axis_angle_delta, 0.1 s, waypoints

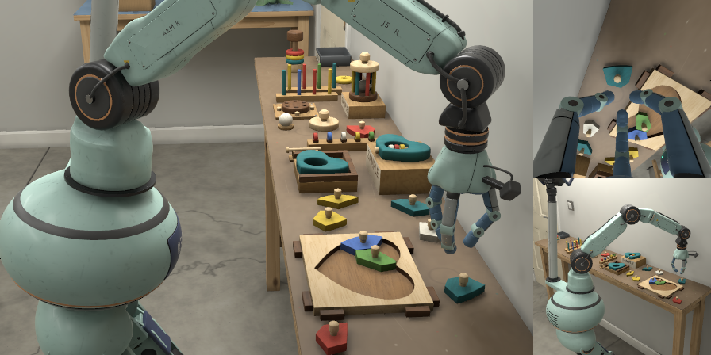R 503 -310 88, 0 1 -100, -100 5 0, 26, tips 0 -21 146, 18 10 146, -18 11 146. Base. Camera 163 -1259 613, 6 92 -40, 100 -7 -1

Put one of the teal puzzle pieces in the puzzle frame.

position: 1.0 -1.1 0.1; rotation: 0.00 -0.06 -1.00 9.0; gripper: 2.6; index: 0.0 0.0 0.0; middle: 0.0 0.0 0.0
base: 0.0 0.0 0.0
